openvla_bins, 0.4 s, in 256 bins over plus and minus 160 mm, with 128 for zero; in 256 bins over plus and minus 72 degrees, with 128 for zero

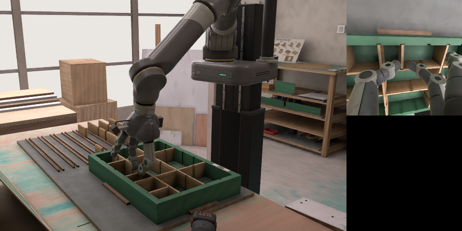R -104 150 1072, -13 92 38, -57 -38 73, 13, tips 0 -20 175, 30 101 174, 0 16 178, -30 95 176. Base. Camera 502, 0 -97 -25

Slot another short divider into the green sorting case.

112 93 176 127 149 133 27 128 128 129 128 142 118 128 128 128 128 145 116 128 128 128
